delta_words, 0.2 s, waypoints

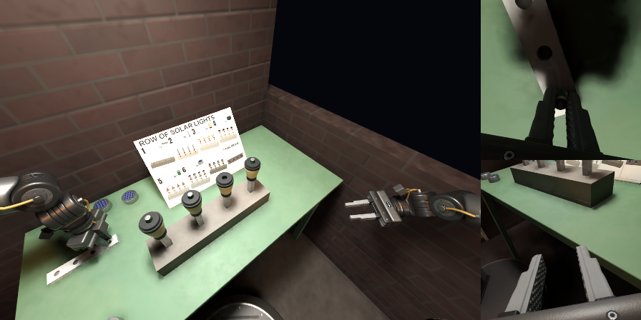R 391 561 302, -95 32 5, 2 -8 100, 35. L -470 627 226, 0 100 -1, -13 1 99, 13. Base. Camera 660, 0 71 70, 100 0 0

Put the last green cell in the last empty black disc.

R right 0 L right 5 up 21 away 4 ccw 1 close 12
